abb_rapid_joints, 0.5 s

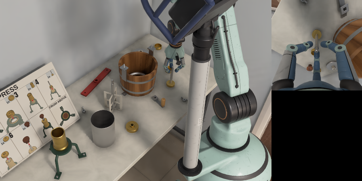R joints 5 24 113 1 35 -46, 433 -36 110, 0 0 -100, 76 65 0, 26, tips 0 -21 147, 18 11 147, -18 11 146. Torso joints 279. Base. Camera -568 685 1205, 62 -32 -72, -44 -90 2
MoveAbsJ [4.5,24.2,113.2,0.7,35.1,-45.7], vmax, fine, tool0;
g_MoveTo 25.8;
Set_thumb [0.0,-20.9,146.6];
Set_index [18.0,10.6,146.6];
Set_middle [-18.1,10.5,146.5];
Set_torso [279.1];
Set_base [0.0,0.0,0.0];

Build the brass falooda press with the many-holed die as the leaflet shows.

MoveAbsJ [4.6,25.7,113.6,0.8,33.0,-45.8], vmax, fine, tool0;
g_MoveTo 26.0;
Set_thumb [0.0,-20.8,147.0];
Set_index [17.8,11.0,146.3];
Set_middle [-17.9,10.1,146.2];
Set_base [-0.1,-0.1,0.0];
